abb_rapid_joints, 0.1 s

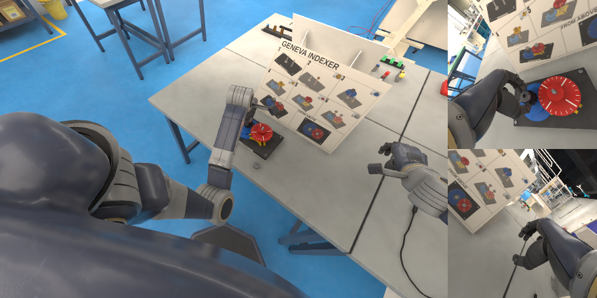R joints 71 85 -118 103 9 -35 82, 550 -328 136, 34 -9 -94, 94 2 34, 43, tips 15 18 124, 24 76 125, 6 76 125, -10 40 66, -22 39 60. L joints -41 32 45 88 -21 -74 -3, 568 142 87, -1 -1 -100, -100 -8 1, 32, tips 15 -23 124, 24 -70 125, 7 -71 125, -10 -41 65, -22 -40 59. Torso joints 597. Camera 93 27 661, 45 22 -87, 43 -90 0
T_ROB_R: MoveAbsJ [71.3,84.9,-117.7,102.6,9.2,-34.9,82.4], vmax, fine, tool0;
T_ROB_R: g_MoveTo 43.4;
T_ROB_R: Set_thumb [15.4,17.8,124.0];
T_ROB_R: Set_index [23.6,76.3,124.8];
T_ROB_R: Set_middle [6.0,76.0,124.8];
T_ROB_R: Set_ring [-10.3,40.3,66.4];
T_ROB_R: Set_little [-21.6,38.7,59.9];
T_ROB_L: MoveAbsJ [-40.7,31.8,45.0,88.2,-20.6,-73.6,-3.5], vmax, fine, tool0;
T_ROB_L: g_MoveTo 31.9;
T_ROB_L: Set_thumb [14.7,-23.5,124.3];
T_ROB_L: Set_index [24.1,-69.9,125.0];
T_ROB_L: Set_middle [6.6,-70.8,125.0];
T_ROB_L: Set_ring [-10.0,-40.8,65.0];
T_ROB_L: Set_little [-21.8,-39.5,58.5];
Set_torso [596.8];

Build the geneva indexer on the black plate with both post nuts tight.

T_ROB_R: MoveAbsJ [71.3,84.8,-117.7,102.6,9.1,-34.9,82.4], vmax, fine, tool0;
T_ROB_R: g_MoveTo 43.3;
T_ROB_R: Set_thumb [15.5,18.5,124.0];
T_ROB_R: Set_index [23.5,75.6,124.8];
T_ROB_R: Set_middle [5.9,76.0,124.8];
T_ROB_R: Set_ring [-10.4,40.4,66.4];
T_ROB_R: Set_little [-21.4,38.6,59.9];
T_ROB_L: MoveAbsJ [-46.7,35.9,45.9,83.0,-43.2,-75.3,27.6], vmax, fine, tool0;
T_ROB_L: g_MoveTo 32.1;
T_ROB_L: Set_thumb [14.0,-24.0,124.4];
T_ROB_L: Set_index [23.9,-69.4,125.0];
T_ROB_L: Set_middle [6.6,-70.9,124.9];
T_ROB_L: Set_ring [-10.0,-40.3,66.0];
T_ROB_L: Set_little [-21.7,-39.5,59.1];
